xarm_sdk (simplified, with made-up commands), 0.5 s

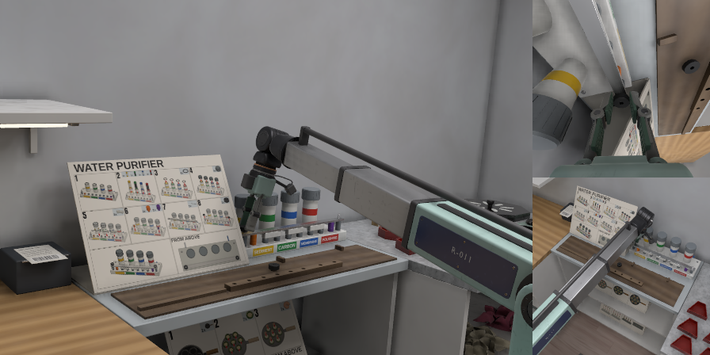R 917 -50 91, 6 26 -96, -97 24 0, 27. Base. Camera -327 943 495, 75 -64 -17, -64 -77 6
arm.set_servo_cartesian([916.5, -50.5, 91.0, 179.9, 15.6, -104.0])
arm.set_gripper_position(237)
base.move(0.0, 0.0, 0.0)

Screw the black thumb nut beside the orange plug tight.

arm.set_servo_cartesian([914.7, -49.4, 91.0, 179.9, 15.9, -126.6])
arm.set_gripper_position(369)
base.move(0.1, 0.0, 0.0)
